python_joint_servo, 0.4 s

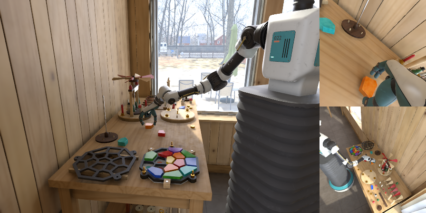R joints -6 45 80 26 -43 33, 395 -575 31, 0 0 -100, 87 -50 0, 58, tips 15 10 125, 24 84 126, 6 82 125, -10 41 66, -21 39 60. Torso joints 461. Base. Camera 789 525 489, -38 -88 -29, -92 39 0
arm.servo_j([-0.112, 0.787, 1.399, 0.458, -0.758, 0.579])
arm.gripper.move(0.058)
arm.move_thumb(0.015, 0.010, 0.125)
arm.move_index(0.024, 0.084, 0.126)
arm.move_middle(0.006, 0.082, 0.125)
arm.move_ring(-0.010, 0.041, 0.066)
arm.move_little(-0.021, 0.039, 0.060)
torso.move(0.461)
base.move(0.000, 0.000, 0.000)

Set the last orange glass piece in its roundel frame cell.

arm.servo_j([-0.104, 0.774, 1.382, 0.451, -0.749, 0.569])
arm.gripper.move(0.045)
arm.move_thumb(0.015, 0.016, 0.125)
arm.move_index(0.024, 0.076, 0.126)
arm.move_middle(0.006, 0.074, 0.125)
